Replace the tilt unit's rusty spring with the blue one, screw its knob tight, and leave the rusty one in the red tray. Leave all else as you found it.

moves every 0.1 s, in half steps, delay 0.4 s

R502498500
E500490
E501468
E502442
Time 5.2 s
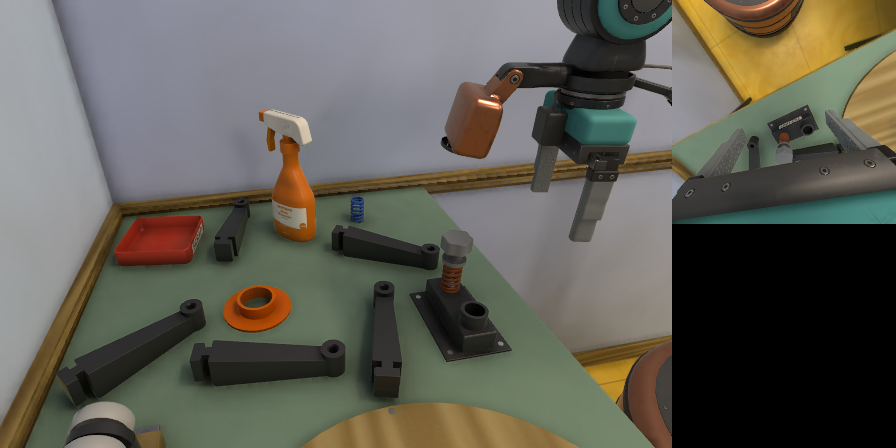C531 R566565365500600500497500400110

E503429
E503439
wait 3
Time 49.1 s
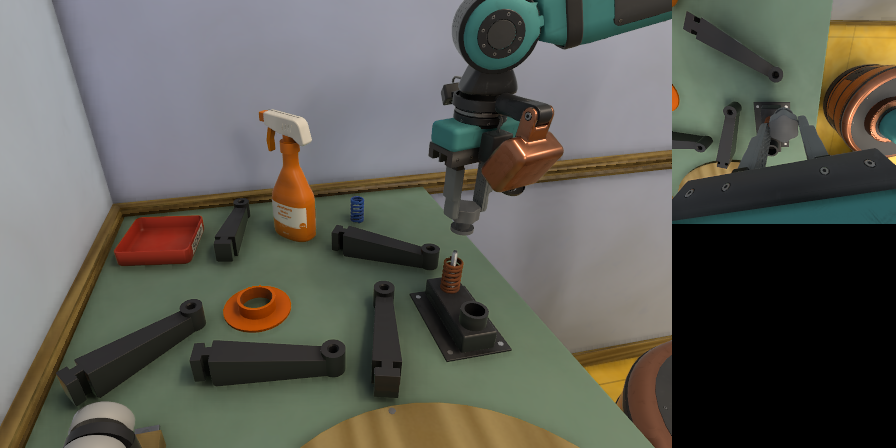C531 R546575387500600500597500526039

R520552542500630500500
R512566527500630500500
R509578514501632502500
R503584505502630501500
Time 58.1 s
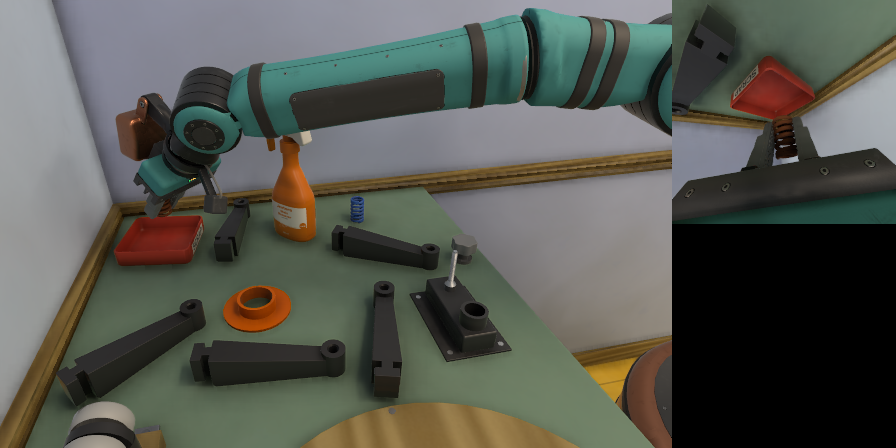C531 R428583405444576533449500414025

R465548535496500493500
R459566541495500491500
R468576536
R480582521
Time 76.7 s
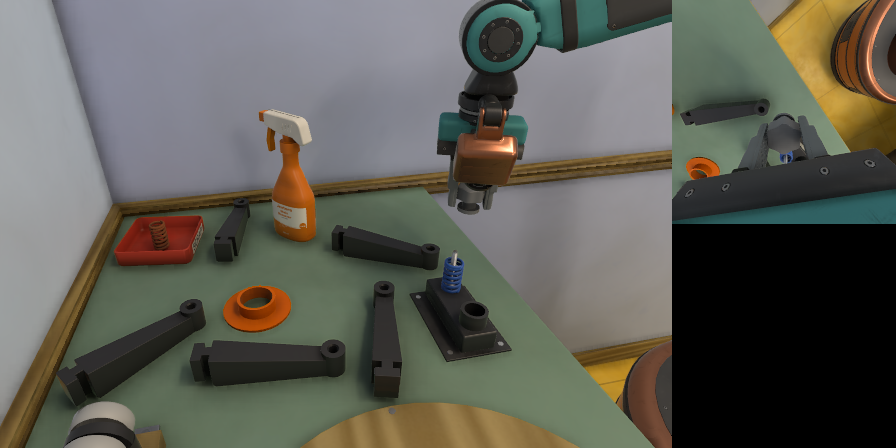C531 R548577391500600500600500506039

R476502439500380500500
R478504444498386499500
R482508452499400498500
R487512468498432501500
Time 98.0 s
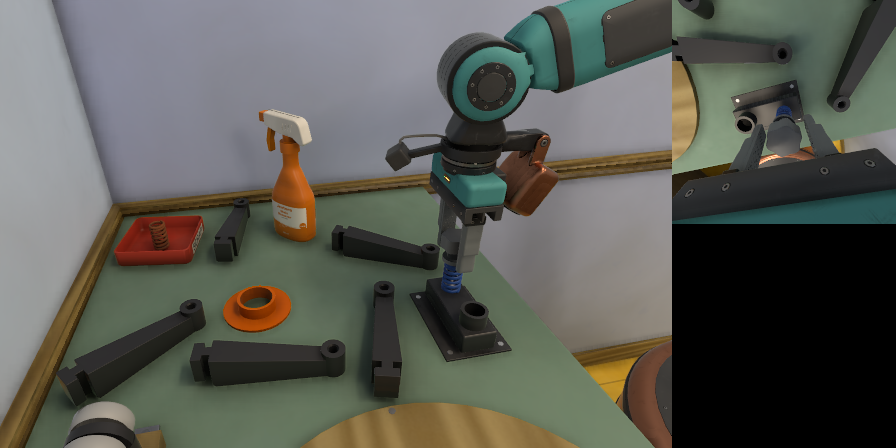C531 R540585373500600500480500598054

R503496499502354501500
R503498500501354501500
R503496501500354500500
R502498499500354500500
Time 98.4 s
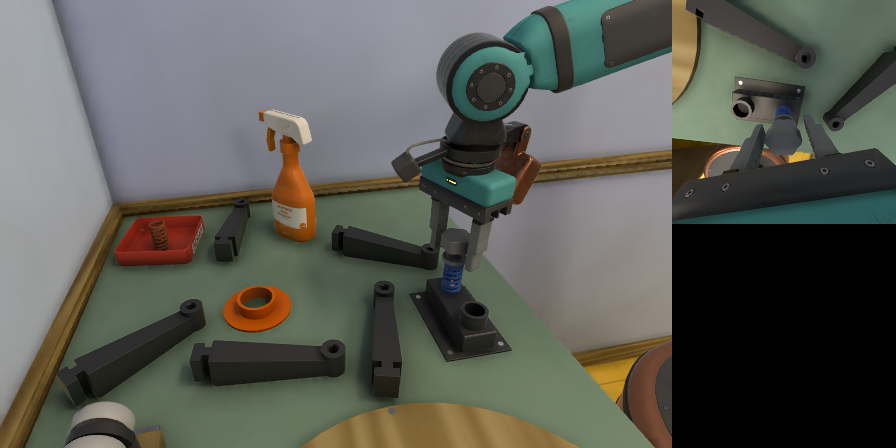C531 R540586373501600500429500571054

R502498500500354500500
R502498500500354500500
R502498501500354500500
R502498501500354500500
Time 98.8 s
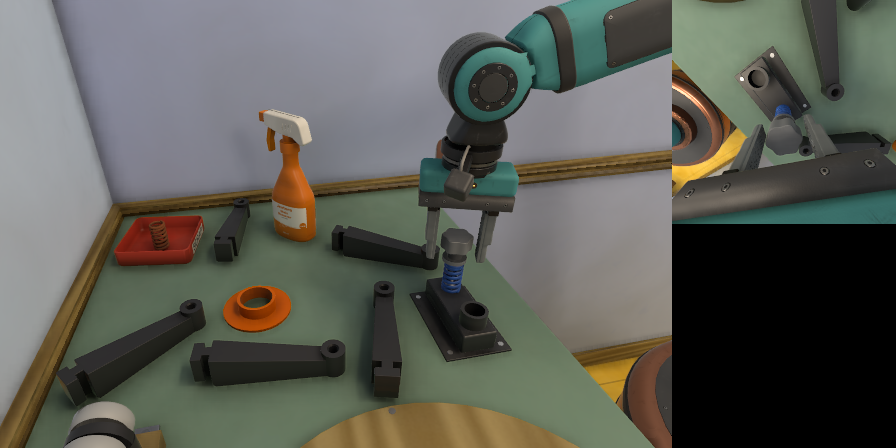C531 R540585373500600500401500485054

R501498498499354502500
R502498499498354501500
R502496499498356501500
R502496499500356500500
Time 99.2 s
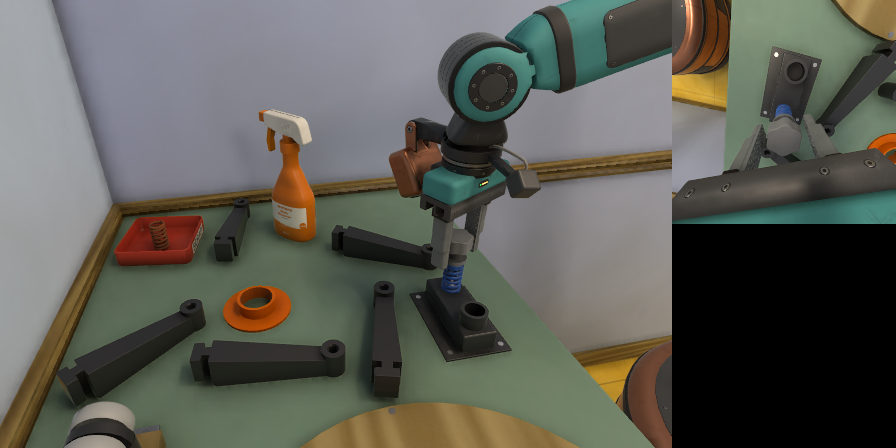C531 R540585373500600501437501422054

R502498500500354500500
R502498500500354500500
R502498501500354500500
R502498501500354500500
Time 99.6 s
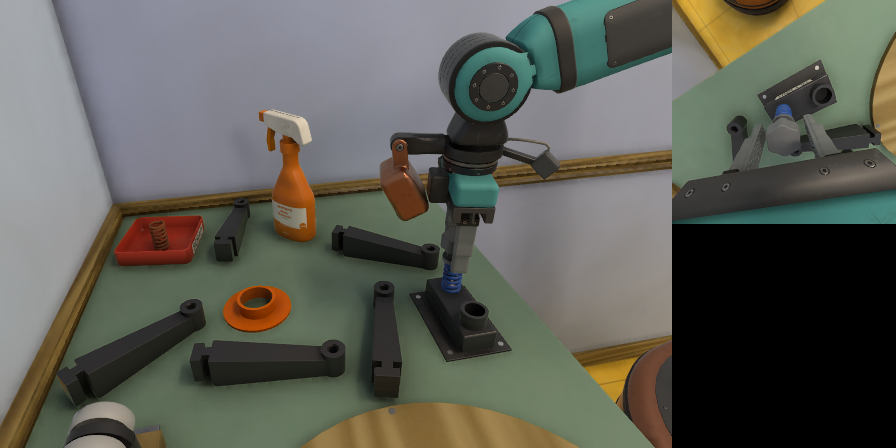C531 R540585372500600500515500401054

R501498501500354500500
R500498500500354500500
R500498500500354500500
R502496500500354500500
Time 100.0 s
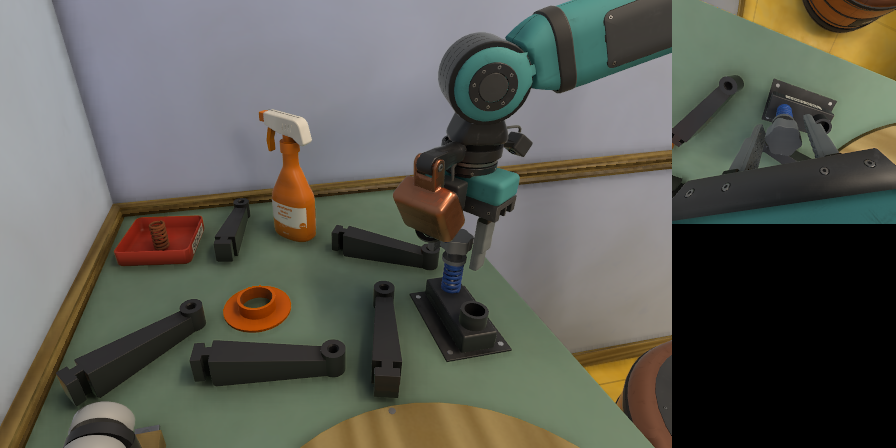C531 R540585373500600500589500454054

R502498500500354500500
R502498500500354500500
R502498501500354500500
R501498498501362498500
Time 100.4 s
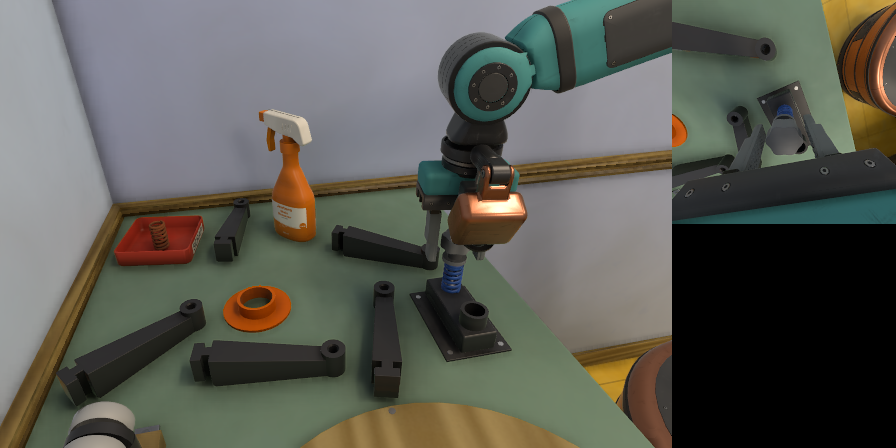C531 R540585373500600500594500535054

R502496499502402499500
R502498499500446500500
R502498499500482500500
R502498501500496500460
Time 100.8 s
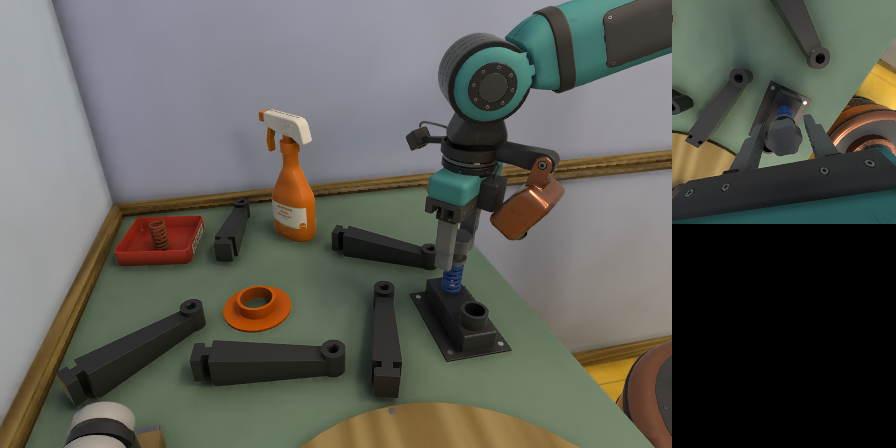C531 R540586373500600500547500588054

R502498500500500500460
R502498500500502500460
hold
hold
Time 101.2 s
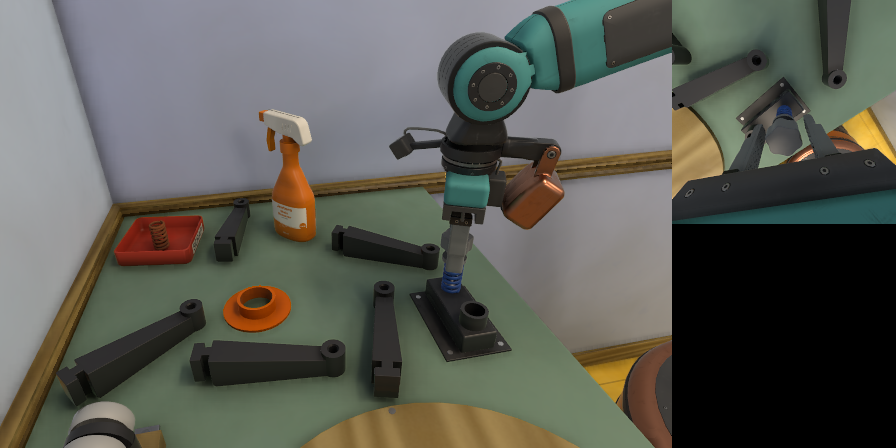C531 R540586372500600500525500597041

R502498499500500500500
hold
hold
R502498499500546500500
R502498499500592500500
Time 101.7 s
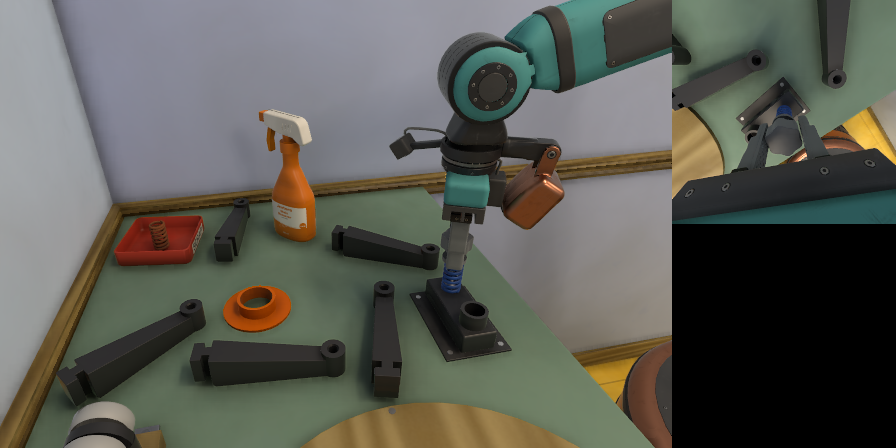C531 R540585373500600500525500597040

R502498499500632500500
R502498499500642500500
R502498499500646500500
R502498501500646500500
R502498501500646500500
R502498501500646500500
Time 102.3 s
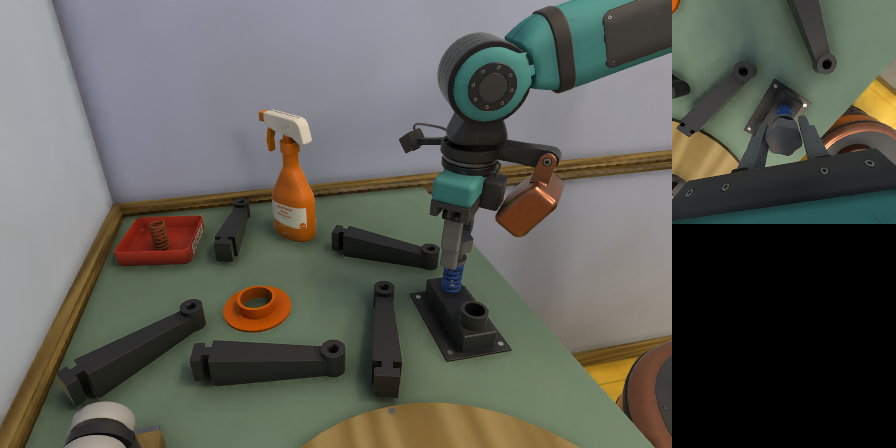C531 R540586373500600500568500573040

R502498500500646500500
R502498500500646500500
R502498499500646500500
R502498499500646500500
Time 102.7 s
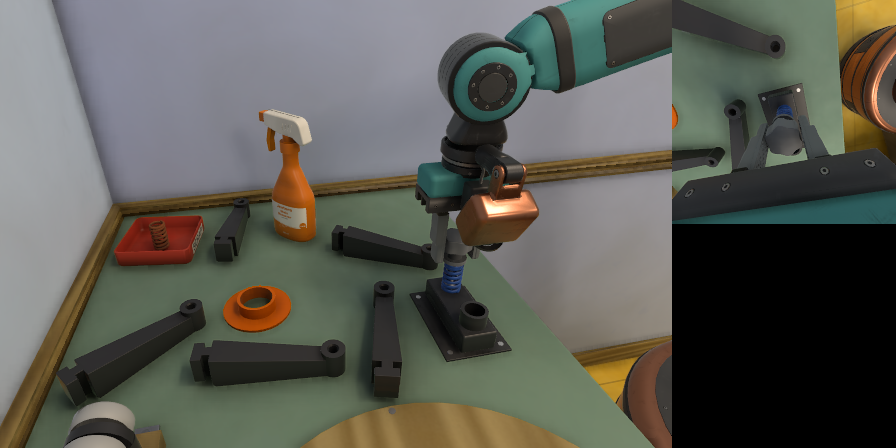C531 R540586373500600500600500498040

R501498499500646500500
R500498500500646500500
R502498501500646500500
R502498500500646500500
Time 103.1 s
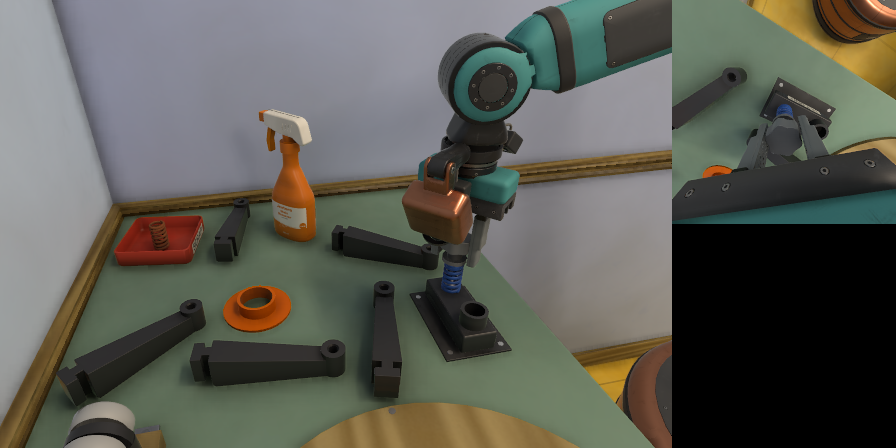C531 R540586373500600500566500425040

R502498500500646500500
R502498500500646500500
R502498499500646500500
R500498500500646500500
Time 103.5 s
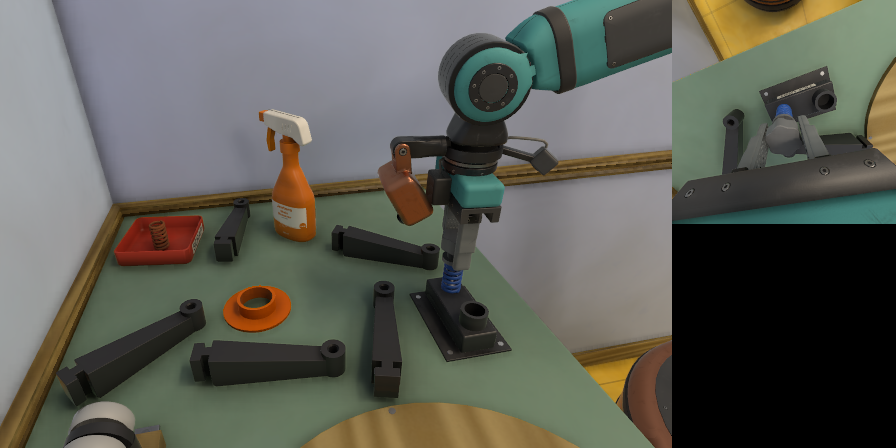C531 R540586373500600500488500401040

R501498501500646500500
R502498501500646500500
R502498501500646500500
R502498500500646500500
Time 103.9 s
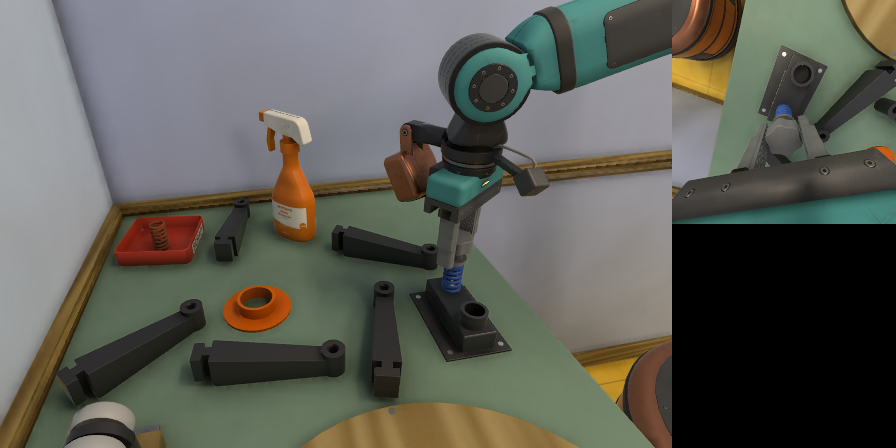C531 R540586373500600500419500442040

R502498500500646500500
R502498499500646500500
R502498499500646500500
R501498501500638500500
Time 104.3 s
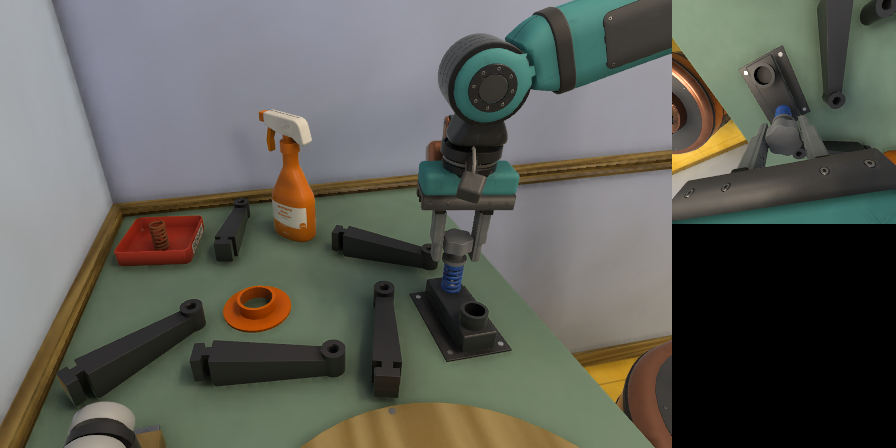C531 R540586373500600500402500521040

R502498501500600500500
R502498501500554500514
hold
hold
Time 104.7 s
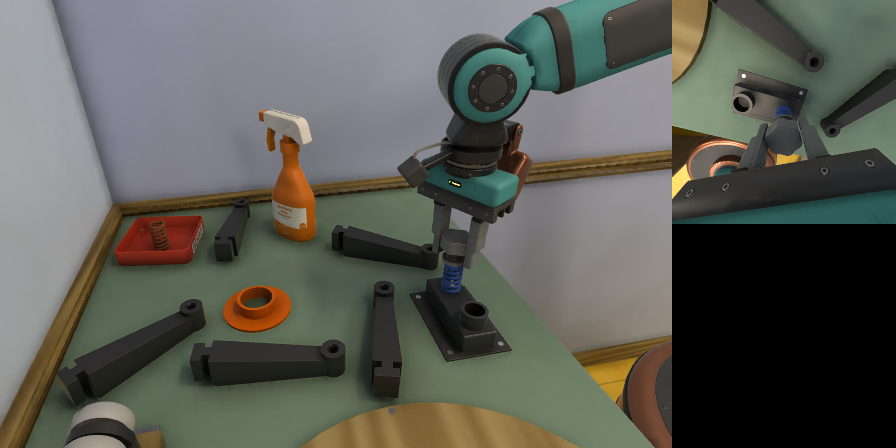C531 R540586373500600500450500587040

R502498500500500500500
R502498500500492500500
R502498500500454500500
R502496498500408500500
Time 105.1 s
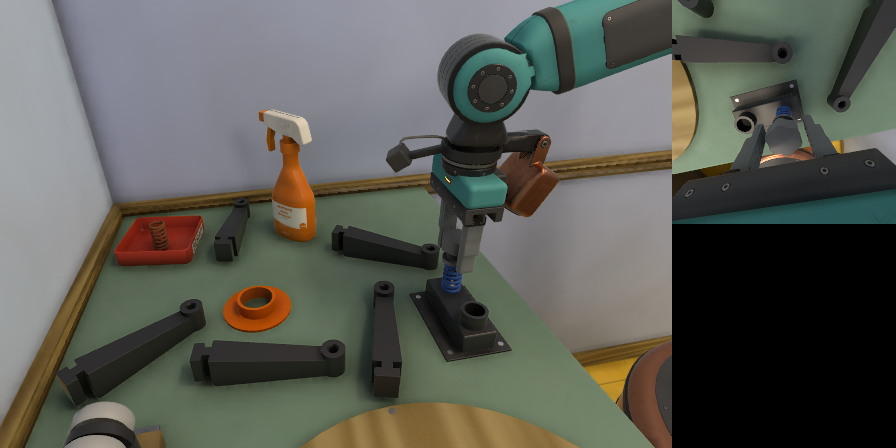C531 R540586373500600500482500598054

R500496498500372500500
R501496498500358500500
R500498500500356500500
R501498501500354500500
R503498501500354500500
